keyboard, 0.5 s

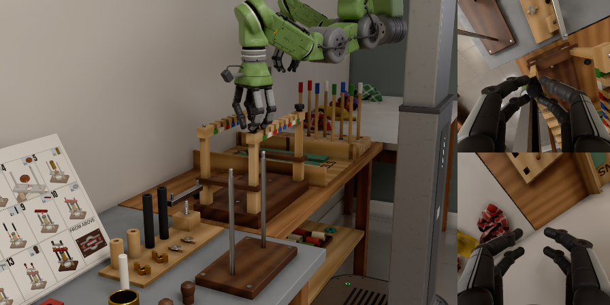R 234 263 2264, -3 100 -2, -90 -3 -44, 33, tips 18 -25 146, 18 25 147, -18 24 146, -18 -25 147. L 55 281 1287, 0 100 0, -58 0 82, 14, tips 19 16 146, 18 -14 145, -18 -14 145, -18 14 146. Base. Camera 1301, 0 26 96, 100 2 0

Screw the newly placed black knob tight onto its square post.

R> x1 L> r1 s1 q48 z11 middle 0 -1 0
